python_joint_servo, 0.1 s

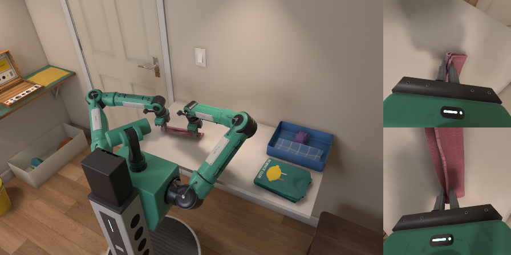R joints 130 21 -115 106 -64 70 -25, 527 -32 820, 15 2 -99, 97 16 15, 12. L joints 120 43 -101 119 104 -87 -8, 496 167 819, 16 3 -99, 98 15 16, 7. Torso joints 319. Base. Camera -625 -719 1952, 66 41 -63, 49 -87 -5
right.servo_j([2.273, 0.361, -2.000, 1.854, -1.112, 1.228, -0.432])
right.gripper.move(0.012)
left.servo_j([2.099, 0.756, -1.764, 2.082, 1.821, -1.523, -0.135])
left.gripper.move(0.007)
torso.move(0.319)
base.move(0.000, 0.000, 0.000)

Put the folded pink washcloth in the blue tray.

right.servo_j([2.304, 0.356, -1.958, 1.765, -1.054, 1.311, -0.498])
right.gripper.move(0.006)
left.servo_j([2.148, 0.736, -1.729, 1.996, 1.881, -1.583, -0.190])
left.gripper.move(0.004)
torso.move(0.320)
